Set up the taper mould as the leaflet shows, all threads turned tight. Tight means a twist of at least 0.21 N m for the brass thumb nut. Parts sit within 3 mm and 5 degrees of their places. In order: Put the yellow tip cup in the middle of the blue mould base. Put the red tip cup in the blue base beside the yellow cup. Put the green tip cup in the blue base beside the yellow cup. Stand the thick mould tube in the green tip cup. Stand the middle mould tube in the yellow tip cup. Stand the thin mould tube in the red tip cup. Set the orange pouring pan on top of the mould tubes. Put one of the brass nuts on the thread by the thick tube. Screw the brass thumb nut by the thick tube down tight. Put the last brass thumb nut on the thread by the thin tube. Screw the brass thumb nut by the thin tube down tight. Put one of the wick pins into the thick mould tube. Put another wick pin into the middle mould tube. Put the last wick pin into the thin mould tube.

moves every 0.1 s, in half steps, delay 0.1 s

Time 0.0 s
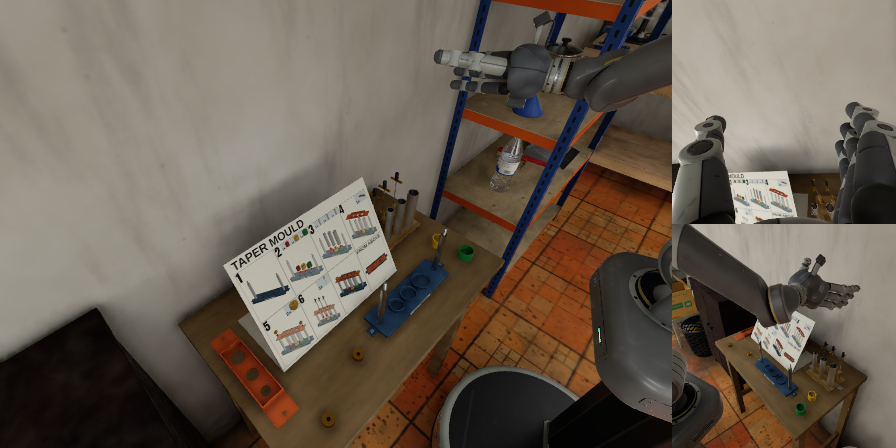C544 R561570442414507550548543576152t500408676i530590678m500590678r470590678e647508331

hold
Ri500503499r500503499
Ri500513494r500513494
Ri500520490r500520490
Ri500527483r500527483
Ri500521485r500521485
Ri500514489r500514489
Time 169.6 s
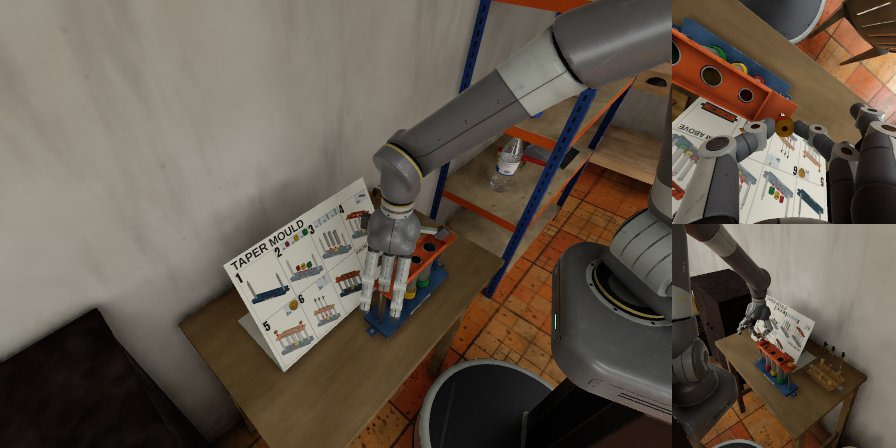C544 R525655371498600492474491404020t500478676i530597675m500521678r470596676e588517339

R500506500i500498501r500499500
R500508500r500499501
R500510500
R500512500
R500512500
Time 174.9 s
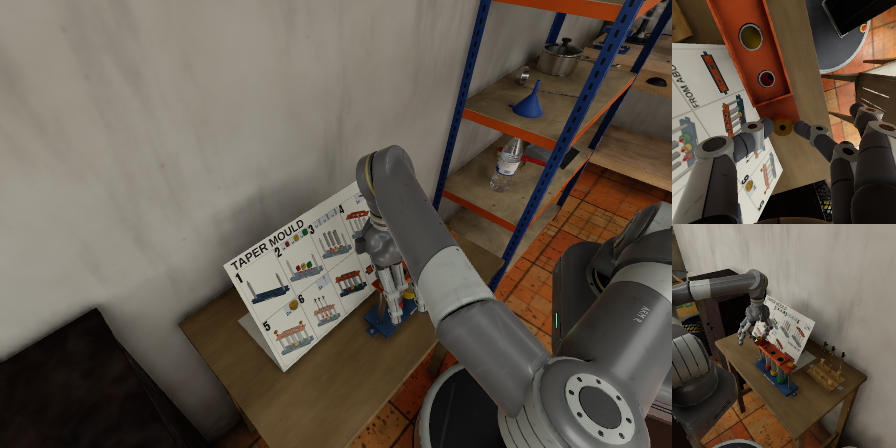C544 R525658370510599499556493417029t500472676i530597675m500525678r470597675e556595280

R498498498493386495500t500496500i500520488r500521488
R500500498495386493500t500498500i500515489r500518488
R500500498495386495500i500506495r500513490
R500500498495386495500t500501500i500506495
R500498500495388495500i500506495r500504496
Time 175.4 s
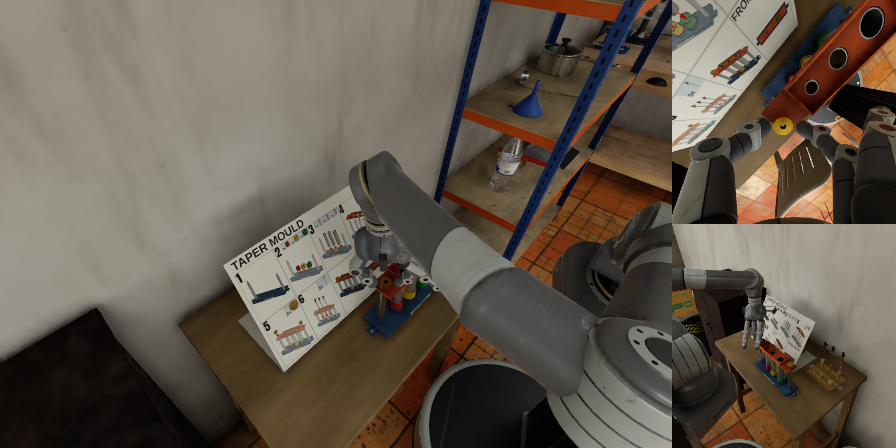C544 R525658370513599506598486513034t500470676i530615665m500527678r470622659e562575280

R500498498495388493500e532436505
R500500498495388493500i500506495r500502499
R502500498495388495500
R502498500495386495500e535422524
R504498501495386495500i500505496
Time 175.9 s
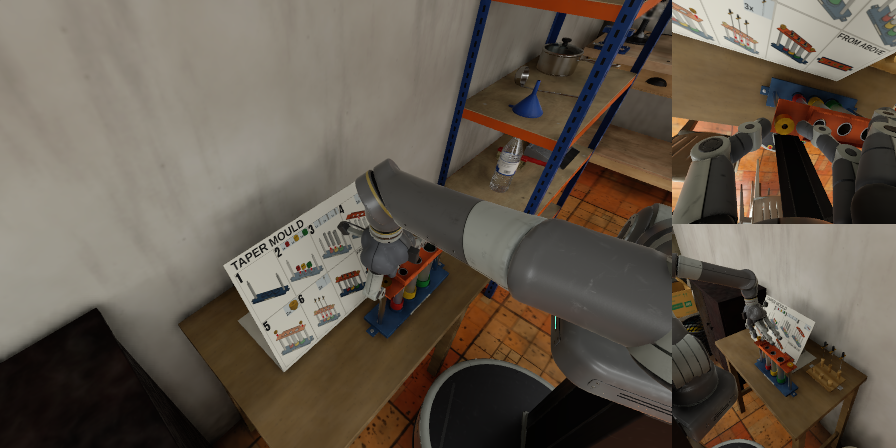C544 R525658370508599513533486593033t500470676i530618663m500527678r470625657e571555285

R502500500495388493500i500505496
R502500500495388493500i500505496
R502498500493388495500i500504496e529424568
R502498500493388495500
R502500502495388493500i500503497
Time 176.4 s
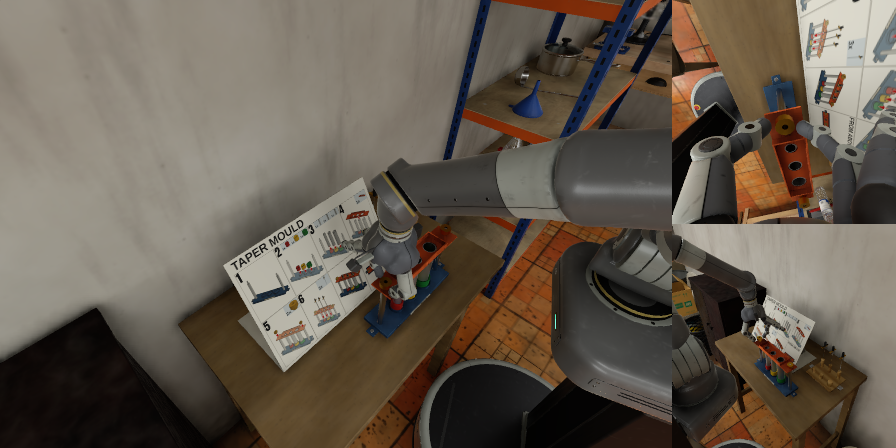C544 R525658370500599511432492573033t500470676i530622660m500527678r470625657e579533302

R500500502495388493500
R500498502493388495500e521454584
R502498502493388495500i500504496
R502500502495390493500
R500500502495394493500e505484558
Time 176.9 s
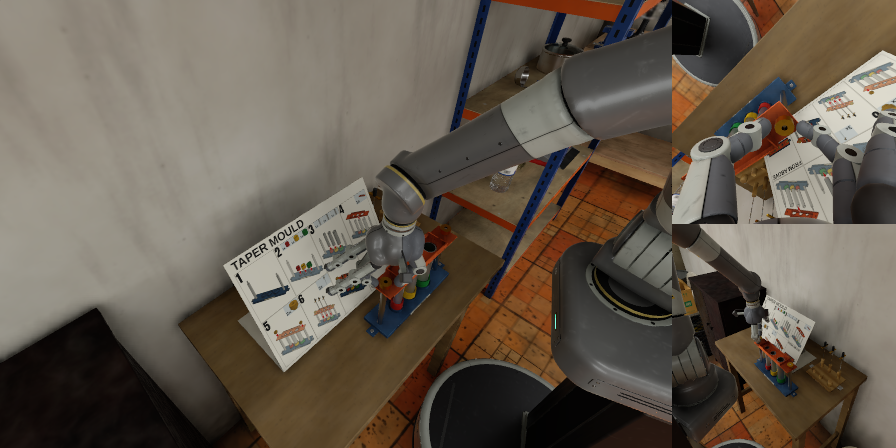C544 R525658370498600504403499475033t500470676i530622659m500527678r470625657e584521324

R498500502493394495500i500504496
R498502500495418495500
R500500502498462498500
R500500498498492500500
hold
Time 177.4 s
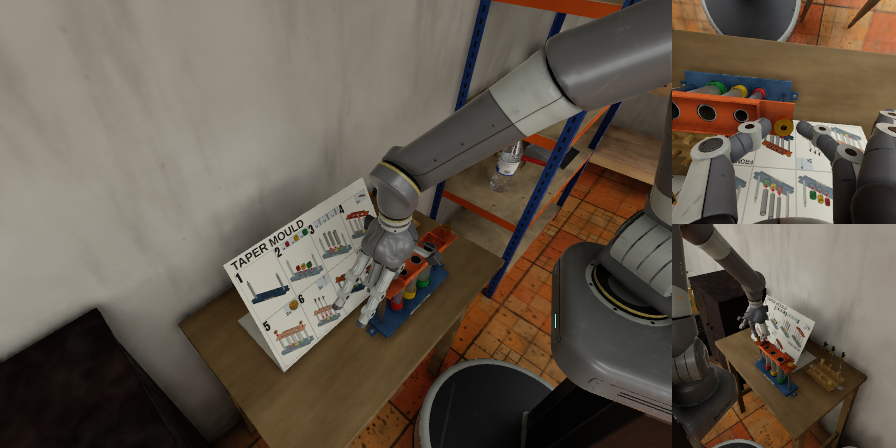C544 R525658370500600500433500426033t500470676i530622659m500527678r470625657e584520333

hold
R502502500500500500500t500504500i500503497m500495500
R502504500
R500504500t500504500m500495500
Rt500504500m500495500
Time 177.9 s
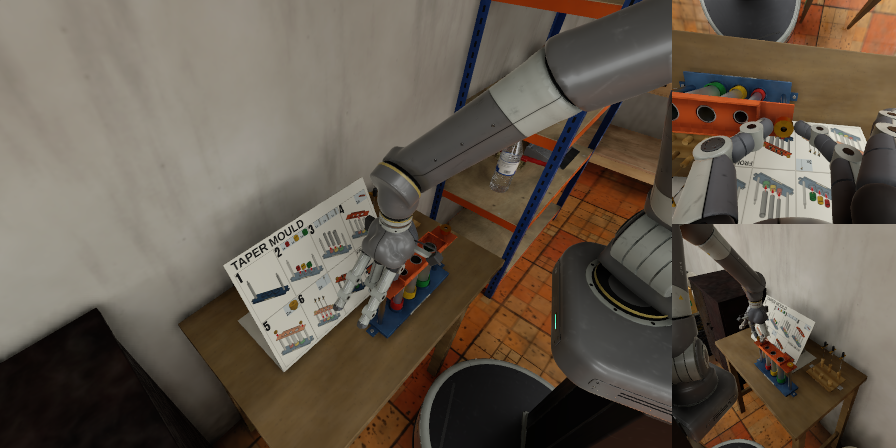C544 R525659370500600499433500426027t500473675i530621660m500523678r470625657e584520333

Rt500504500m500495500
R500500500500508500500t500504499i500503497m500493498r500499501
R502500500504546503500t500514495i500500499m500478491r500496503e498504473
R502502500505586505500t500523490i500497503m500465482r500493506
R500500498505604505500t500525489i500494505m500461479r500493506
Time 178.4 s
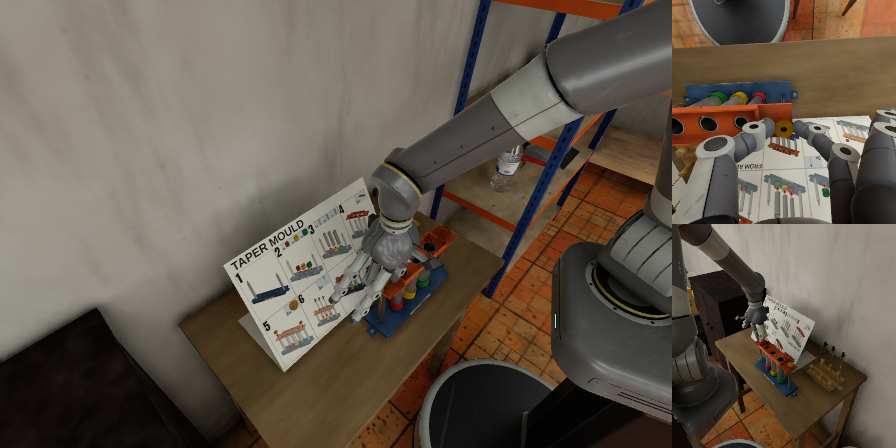C544 R525659370498600502412499453020t500477675i530618663m500520678r470621660e584521328

R502500500505608505500t500526489i500494505m500460479r500492506e494518436
R502500500507606505500i500493505r500492506
R502500498507606505500i500494504r500492506
R500500500507608505500t500524489i500496503r500492505e483542418
R500500500507606505500i500495503m500459478r500492505e478554411
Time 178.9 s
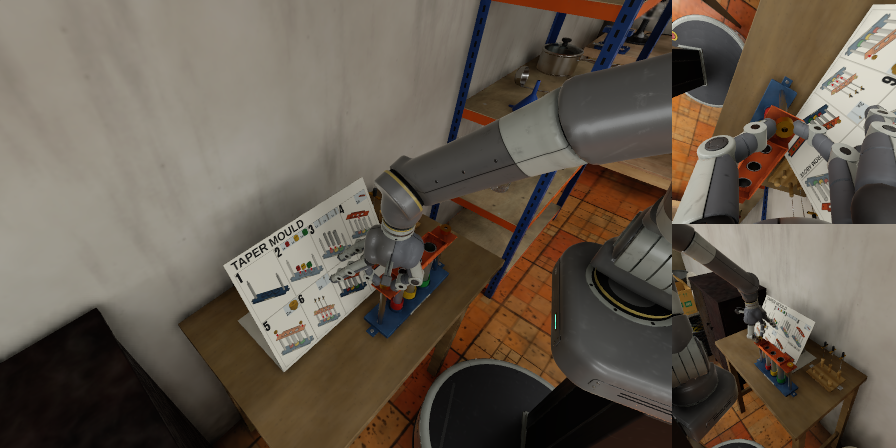C544 R525659370499600509414494551019t500478675i530609669m500521678r470609669e580529309

R500500500507606505500
R502500500505608507500i500498501r500494503e474570421
R502498500507606507500t500523490i500497501
R502498500507606505500
R502500502505606505500i500496502m500458477r500495502
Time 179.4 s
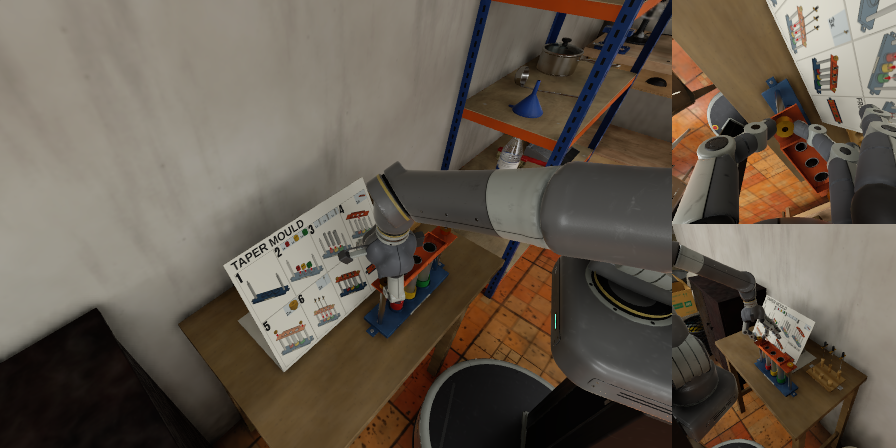C544 R525659370505599513498487599019t500479674i530603673m500521678r470600674e573548289

R502500502505608505500i500494503
R504498501507608505500r500495502e470584463
R504500501508606503500
R504500501506606503500i500497501
R504500501505608505500
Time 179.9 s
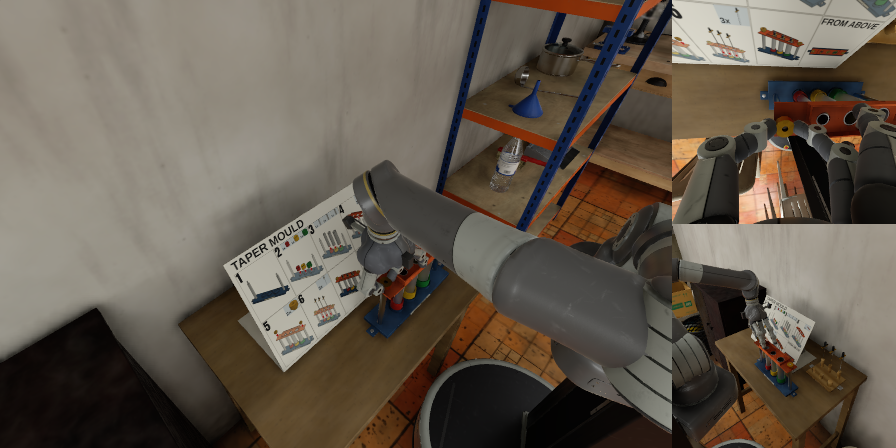C544 R525659370512599509584485552019t500479674i530597676m500521678r470595676e565568281

R504500501505608505500
R504498501505606505500e474570496
R504500499506606503500
R504500499506608503500
R504500499503608505500
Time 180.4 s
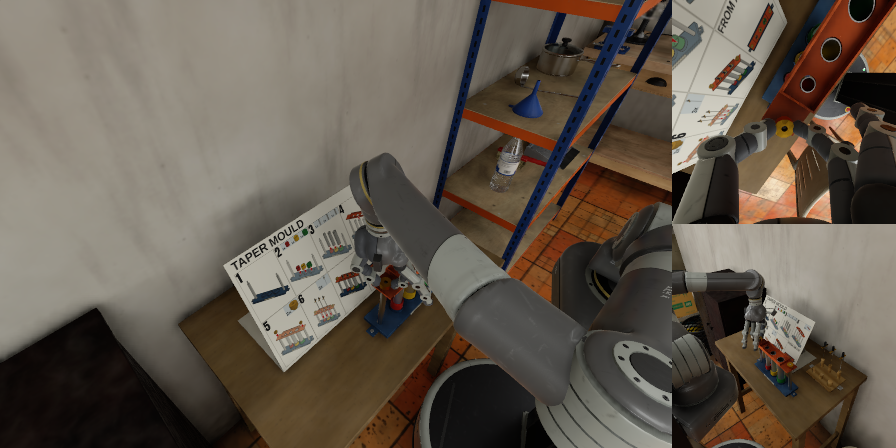C544 R525659371512599503589490455019t500478675i530595676m500520678r470595676e559587279

R502500498503608505500
R502500498505606505500
R502500498505598505500
R502500498501562504500
hold
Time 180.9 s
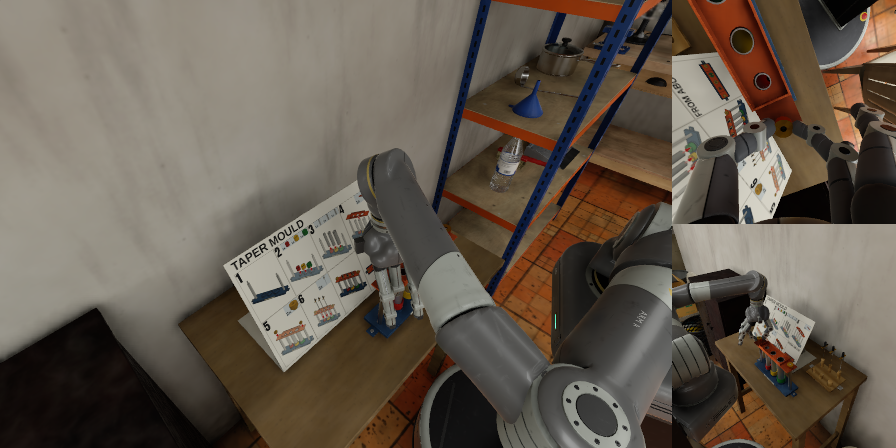C544 R525659370507600498522497402019t500477675i530595676m500519678r470595676e556602280

hold
hold
R500498500t500513495m500479491
R500496500t500501500m500499500
R500496500500494498500t500499500m500501500
R500494500498482498500t500498500m500502500
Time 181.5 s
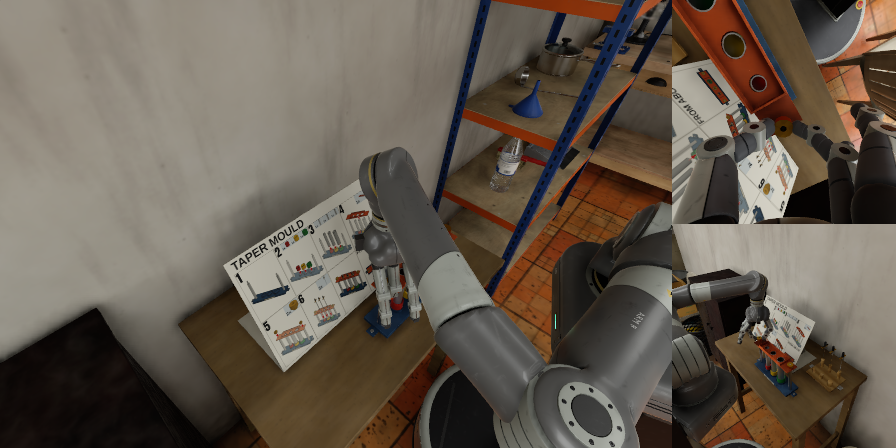C544 R525659370507600498521496402022t500475676i530595676m500521678r470595676e555602280

R500496500496446497500t500497499m500503499
R500498500495412495500t500495500i500508496m500506500r500509496
R500498498495396493500t500495500i500518490m500505500r500517491
R500498498495392495500i500520488r500517490e517442495
R500500500495394495500t500499500i500518488r500516489
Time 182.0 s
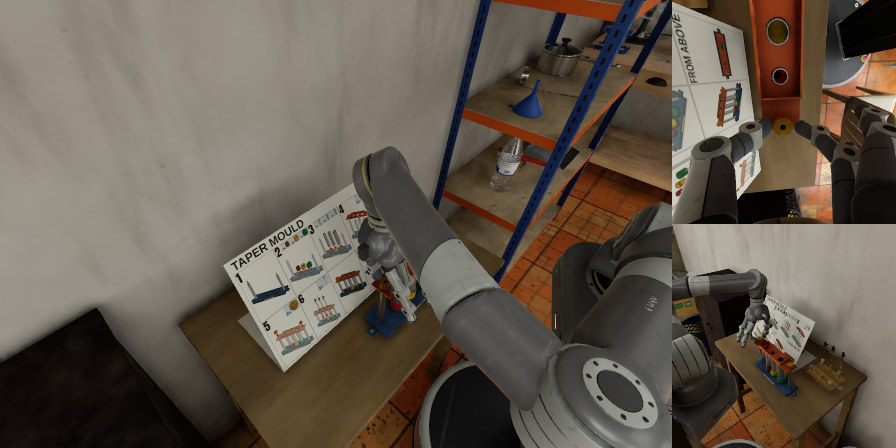C544 R525658370511599500572491431032t500471675i530603672m500526678r470603672e557590280

R500500500495394495500t500501500i500512491r500514489
R498498498495394495500i500508494r500511492
R500498498495394495500
R502500498495394495500i500502498r500503498
R502500498495394495500i500502498
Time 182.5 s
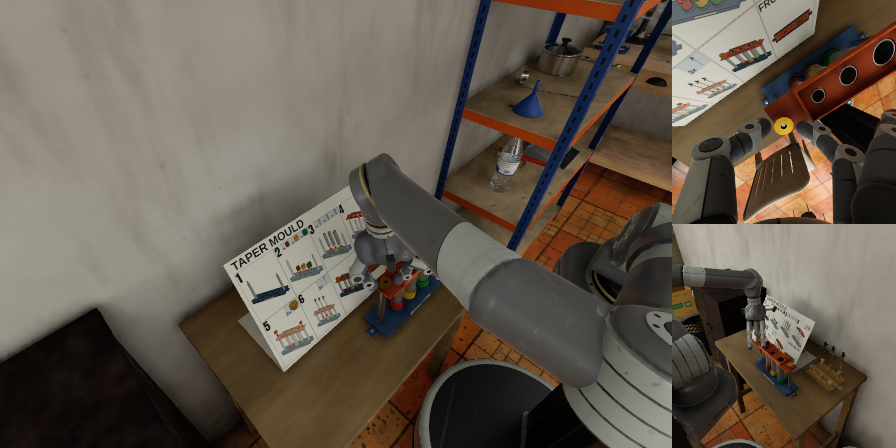C544 R525658370513599507592486535034t500470676i530623659m500527678r470624657e565569281

R502498498497394495500
R502498500497396495500e532436515
R502500500495396493500
R500500500495394493500
R500498500495394495500i500503497r500501499
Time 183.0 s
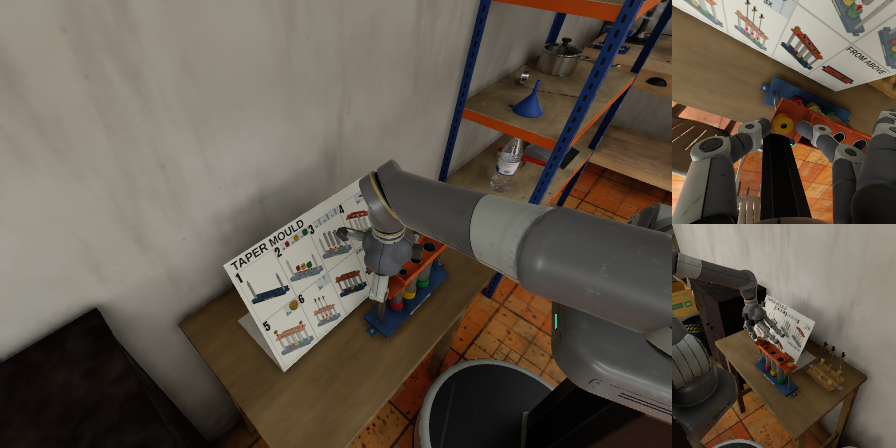C544 R525659370507599513517486597033t500470676i530622659m500527678r470624658e573549288

R504498501495394495500
R502500500495394495500e528430563
R502500500495396493500
R502498500495396493500
R502498502493394495500
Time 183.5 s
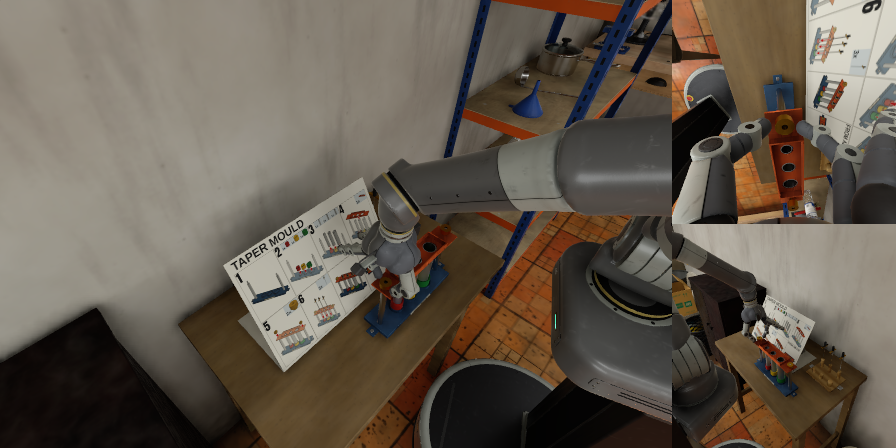C544 R525659370500599511425493566033t500470676i530622659m500527678r470623658e581529307

R502500502493394495500e517458580
R500500502495394495500
R500500500495394493500
R500498502493394493500e504482559
R499500504493396495500
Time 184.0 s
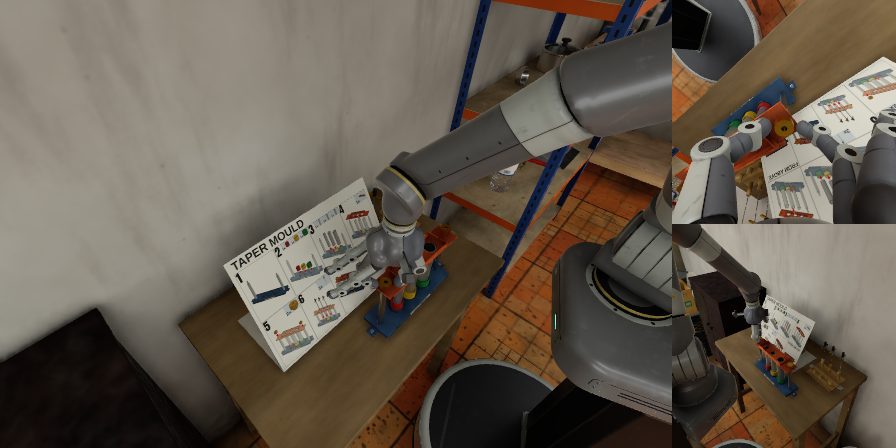C544 R525658370498600504404499471033t500470676i530622659m500527678r470623658e584521327

R500502502495402495500
R500500500496440497500
R500500500498480500500
hold
hold
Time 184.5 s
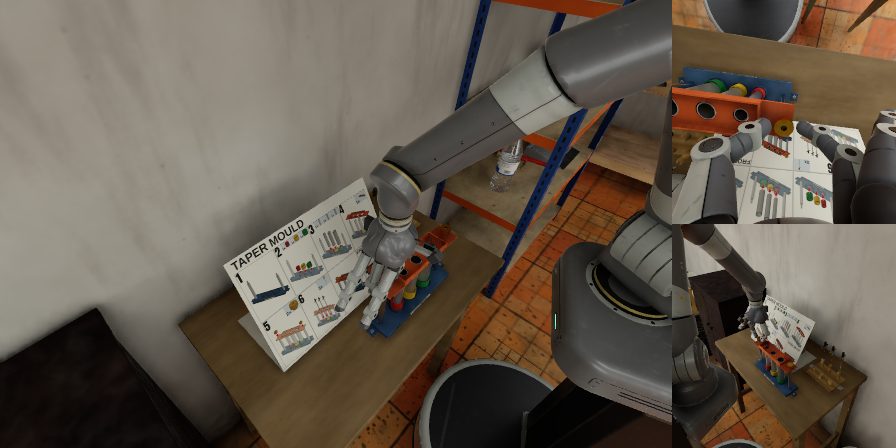C544 R525659370500600499436500423033t500471676i530622659m500527678r470623658e584519334

R500502500t500503500i500503497m500496500
R500504500t500504500m500495500
R500504500t500504500m500495500
Rt500504500i500503497m500495500
Rt500504500m500495500
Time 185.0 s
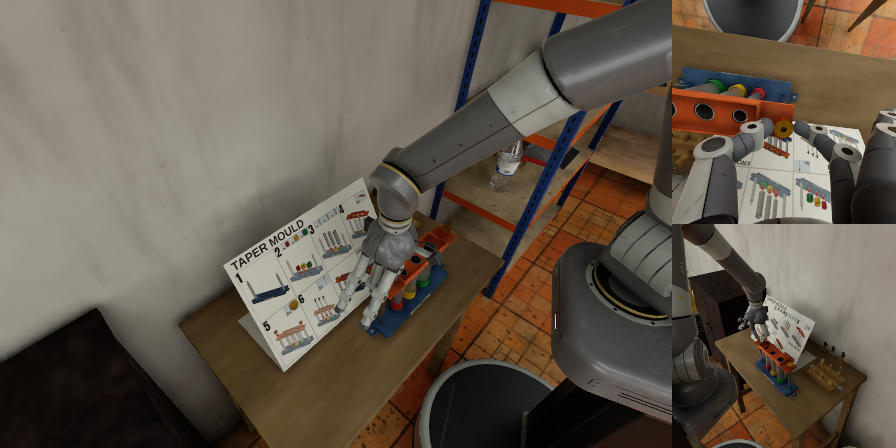C544 R525659370500600499436499424025t500474676i530621660m500522678r470623658e584520334

R500500500500508500500t500504499i500503497m500493497r500501499
R500500500502546500500t500513495i500500499m500477490r500498502e496506475
R500500500506586503500t500523490i500497503m500464482r500494505
R502500498507604505500t500525489i500494505m500461479r500491507
R502500498507606507500t500526489i500494505m500461479r500491507e496516441
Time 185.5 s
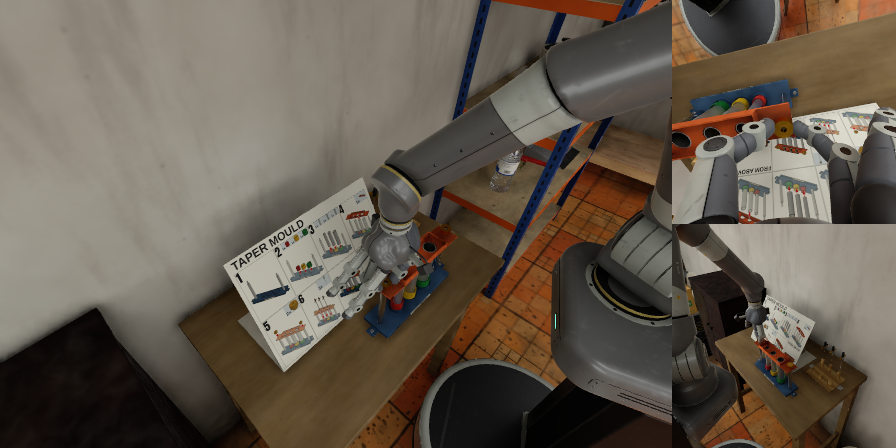C544 R525660370498600503405499468020t500477675i530617664m500520677r470616665e583521326

R502500500507606507500t500525489i500493505r500494504
R502498498507606505500i500494504r500498502e488532425
R502498500505606505500i500496503r500499500
R502500500505608505500i500495503m500460479r500501499e479552416
R502500500507608505500r500498501
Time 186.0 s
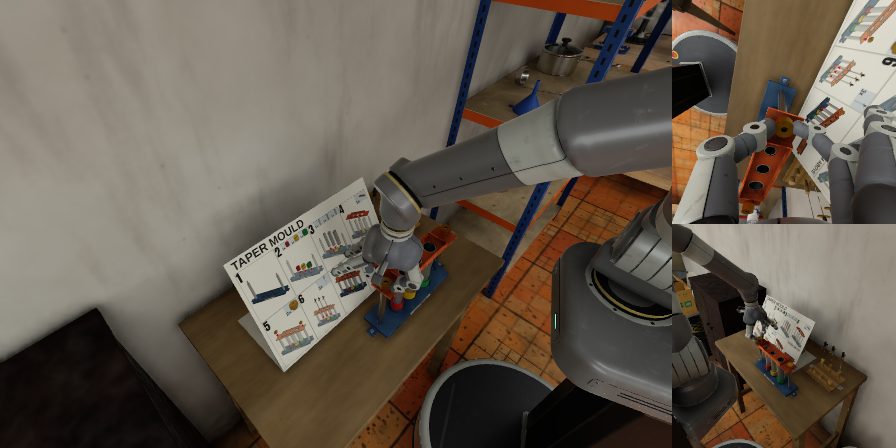C544 R525660370500600510423493564019t500478674i530608670m500520678r470608670e579531306

R500498498507606505500i500498501r500494503
R500498500507606505500t500523490i500497501
R502500500507608507500i500497502m500459477r500495503e471580432
R502500500507608507500i500496502r500495502
R502498500505606505500i500496502
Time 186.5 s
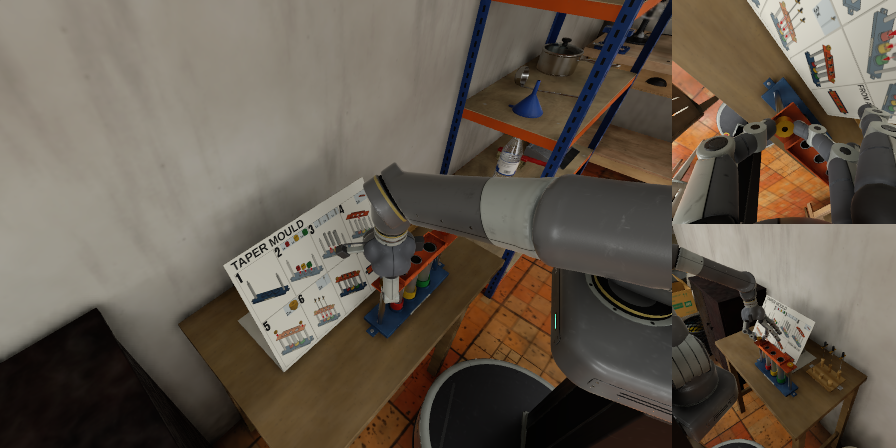C544 R525660370506599513515486598019t500479674i530603673m500521678r470600674e572551287

R502498500505606505500e469580465
R502500500507606505500i500497501r500496501
R502498500508606503500
R502498500505608505500i500497501r500498501
R502500500505608505500i500497501
